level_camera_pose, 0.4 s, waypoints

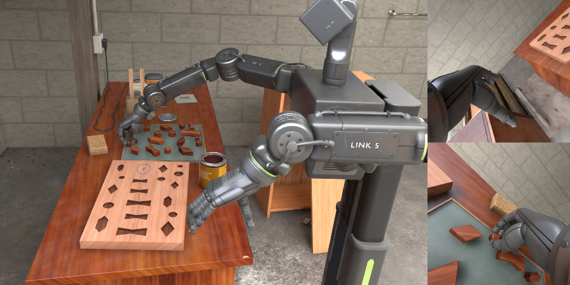R -288 691 1388, 0 100 0, -100 0 -8, 14, tips 13 26 105, 20 53 105, 5 54 105, -8 34 56, -18 33 50. L 33 448 595, 0 100 0, 100 0 1, 81, tips 13 10 103, 18 -89 104, 3 -90 105, -11 -90 102, -24 -88 86. Base. Camera 720, 2 44 90, 100 -4 0
R428673597500600500400500492014t500500500i500500500m500500500r500500500l500500500 L508612399500600500600500501081t500500500i500500500m500500500r500500500l500500500 B500500500

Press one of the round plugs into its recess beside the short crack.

R428673597500600500400500492000t500508497i500496500m500496499r500500499l500500499
